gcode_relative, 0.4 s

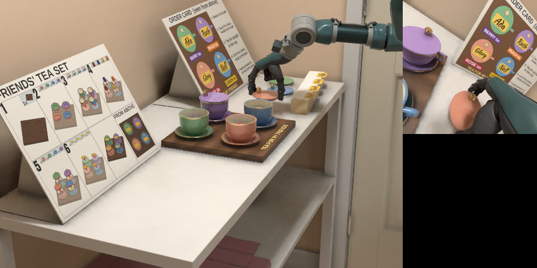R 420 -397 841, 0 -1 -100, 91 -42 0, 79, tips 15 2 124, 24 96 125, 6 96 125, -10 41 58, -22 41 52. Base. Camera 141 1422 1433, 24 -90 -36, -97 -25 -2

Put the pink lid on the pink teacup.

G91 G1 X4.6 Y72.1 Z37.1 A-0.1 B-0.2 C1.0 S64.2
M100 (ring) 0.1 1.7 -0.6
